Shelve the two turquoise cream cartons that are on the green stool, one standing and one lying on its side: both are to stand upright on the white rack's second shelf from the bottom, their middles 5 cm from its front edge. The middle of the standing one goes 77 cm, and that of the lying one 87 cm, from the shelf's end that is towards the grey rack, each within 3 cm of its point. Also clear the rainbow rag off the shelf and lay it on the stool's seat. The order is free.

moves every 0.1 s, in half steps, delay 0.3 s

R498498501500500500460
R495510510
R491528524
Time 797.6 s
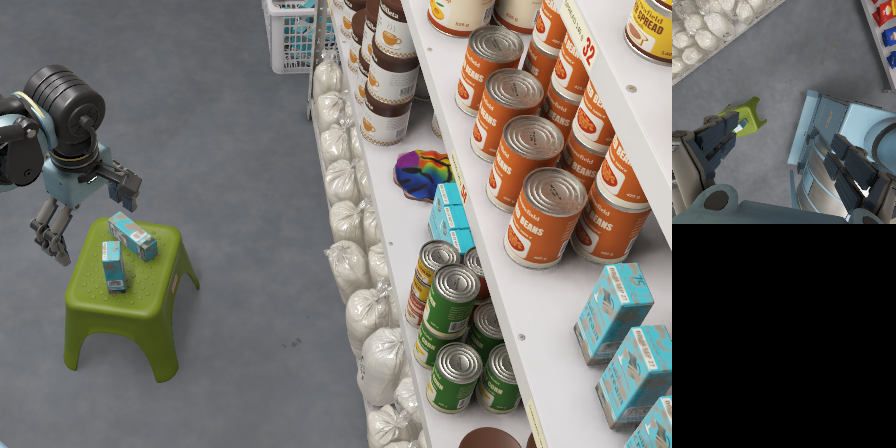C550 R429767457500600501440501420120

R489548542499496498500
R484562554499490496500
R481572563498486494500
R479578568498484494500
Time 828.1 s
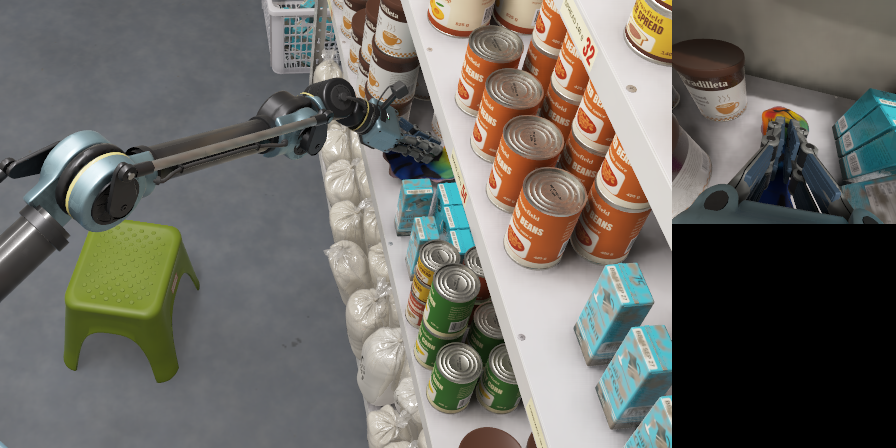C550 R570823562582556511513500401006

hold
R477496495
R453492491
R429488490
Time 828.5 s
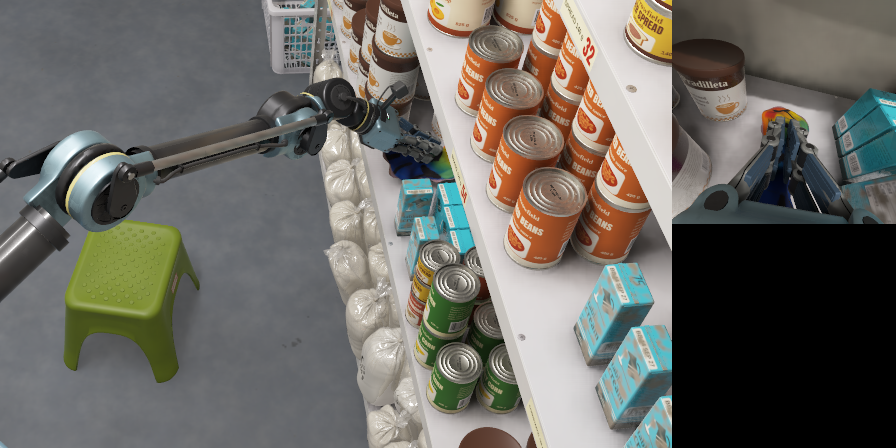C550 R570823562582556511513500401006

R416486488
R404484486
R397484484
R391490484
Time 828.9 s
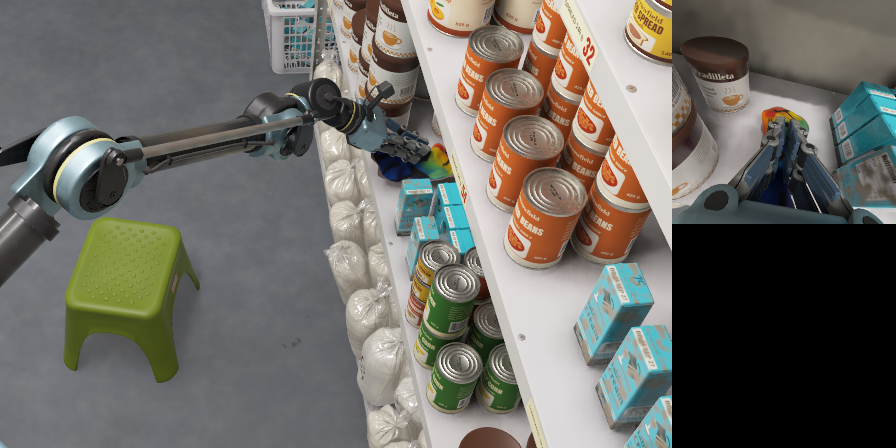C550 R561822561583555511513500401006

R392496486499500503500
R391506490497494505500
R392516494494490508500
R396530499493486511500
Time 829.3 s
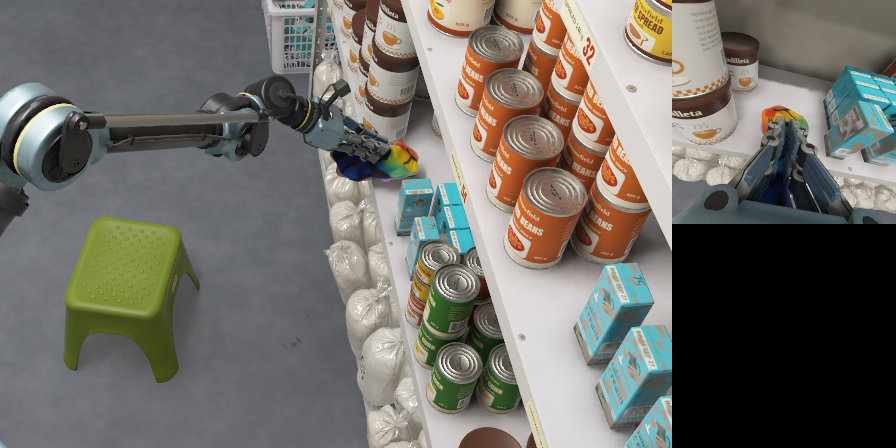C550 R540819557583555511514500401006

R398540505491480511500
R401548506490478514500
R404552509490478514500
R406556510490480514500
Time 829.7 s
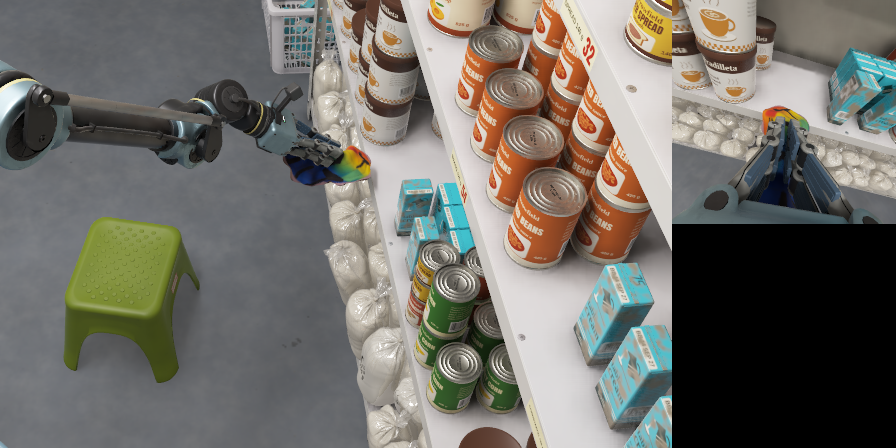C550 R517822555579559516521498402006

R406556508490480514500
R404556509492478513500
R404556509492478513500
R405558511490478514500
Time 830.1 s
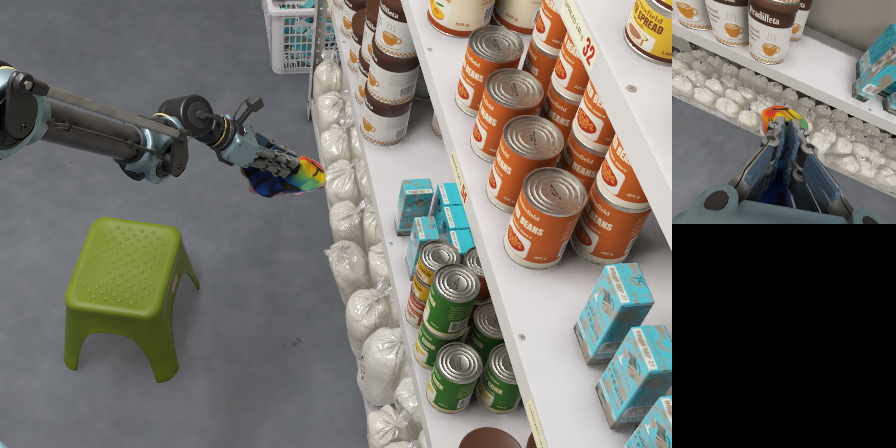C550 R497833557571567523536494407006

R405558511490478514500
R405556511490478514500
R405556511490478514500
R404558509490478514500
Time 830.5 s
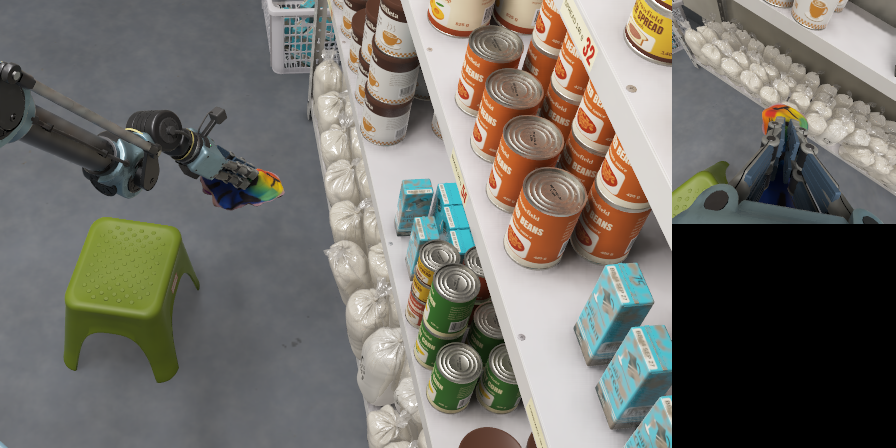C550 R476846558561574529551492414006

R406556508490478514500
R406556510492478513500
R406560510490478514490
R408564510490478514500
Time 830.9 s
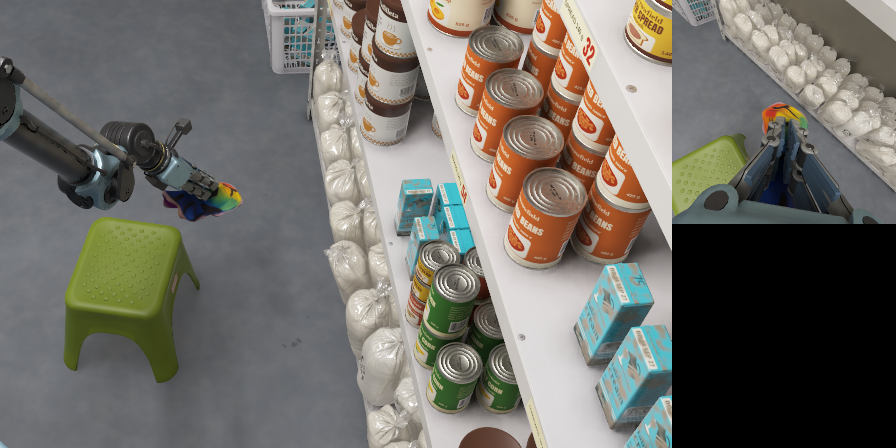C550 R456858560549581533564492424006

R414570508490478514500
R420578508490478514500
R427582508490478514500
R437588506492478513500
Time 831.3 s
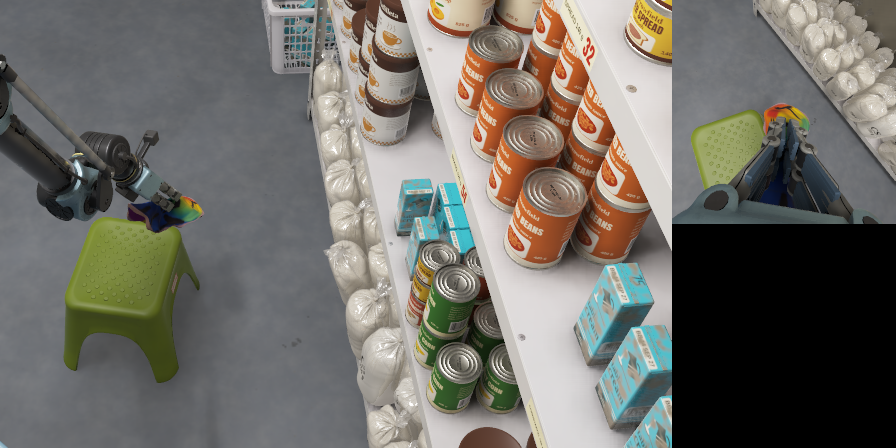C550 R436870561536587534576494436004

R445594506492480513500
R457596504494486508500
R470594504496492506500
R480584503
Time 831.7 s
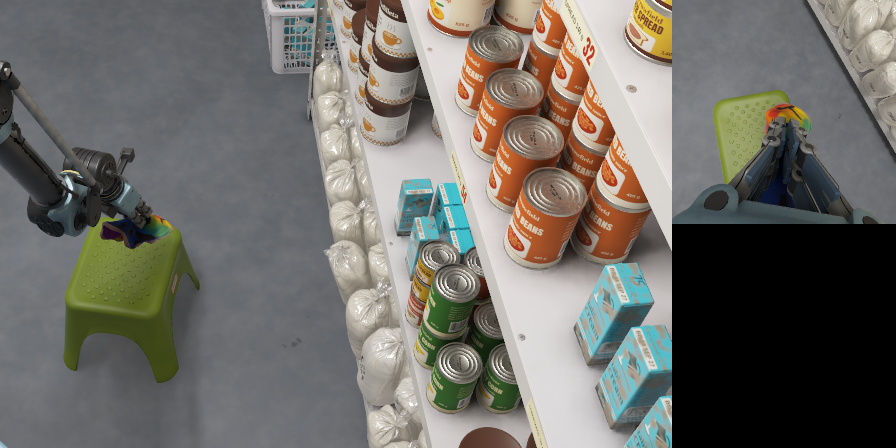C550 R420888563523592533586497449004

R487574500
R494562500
R496550501
R498538501
